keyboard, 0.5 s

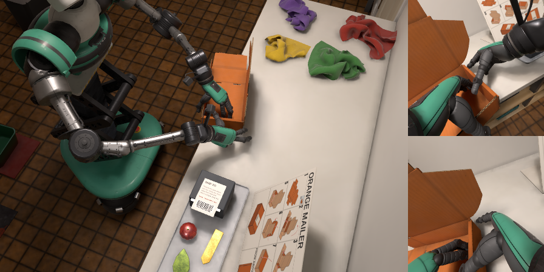R 102 1222 827, 24 54 80, 87 24 -43, 96, tips 24 -29 116, 21 104 125, 4 132 119, -12 44 117, -18 34 83. L 33 1234 874, -16 95 -26, -90 -3 44, 95, tips 15 8 122, 21 -97 126, 4 -106 125, -13 -107 122, -28 -104 102. Base. Camera 2073, 0 84 54, 100 0 0

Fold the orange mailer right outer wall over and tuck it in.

R> d3 r11 w2 k1 q2 l6 L> thumb 1 0 1 index 0 -3 -1
